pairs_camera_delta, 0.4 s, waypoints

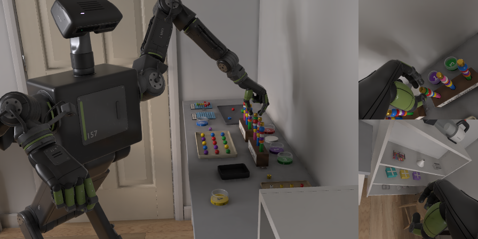R -202 177 779, 5 94 34, 82 16 -55, 13, tips 17 27 106, 18 67 107, 7 44 74, -10 40 66, -21 39 60. L 293 -30 1526, 4 94 34, -100 4 2, 19, tips 15 -30 124, 24 -64 125, 6 -64 125, -10 -40 66, -21 -39 59. Base. Camera 660, -4 -94 -34

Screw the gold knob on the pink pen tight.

R: position x=+0 y=+0 z=+0 rotation rx=+0.0 ry=+0.0 rz=-0.1 grip=+1 thumb thumb_x=+0 thumb_y=-1 thumb_z=+0 index index_x=+0 index_y=+0 index_z=+0 middle middle_x=+0 middle_y=+0 middle_z=+0 ring ring_x=+0 ring_y=+1 ring_z=+0 little little_x=+0 little_y=+0 little_z=+0 | L: position x=-1 y=+1 z=+0 rotation rx=-1.5 ry=-25.0 rz=-8.4 grip=-1 thumb thumb_x=+0 thumb_y=+0 thumb_z=+0 index index_x=+0 index_y=+0 index_z=+0 middle middle_x=+0 middle_y=+0 middle_z=+0 ring ring_x=+0 ring_y=+0 ring_z=+0 little little_x=+0 little_y=+0 little_z=+0 | base forward=+0 left=+0 turn_left=+0.0
